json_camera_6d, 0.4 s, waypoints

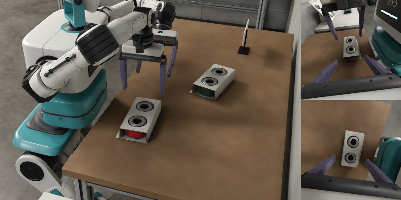R -25 -42 1375, 0 83 56, -97 -14 20, 121. L 12 -109 1501, -19 95 -26, -97 -14 20, 110. Base. Camera 872, 1 -83 -56
{"right": {"position": [-0.025, -0.042, 1.375], "rotation": [-0.244, 0.540, -0.805, -0.970, -0.137, 0.202], "gripper": 0.121}, "left": {"position": [0.012, -0.109, 1.501], "rotation": [-0.154, -0.292, -0.944, -0.969, -0.141, 0.201], "gripper": 0.110}, "base": [0.000, 0.000, 0.000]}

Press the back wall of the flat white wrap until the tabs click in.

{"done": true}
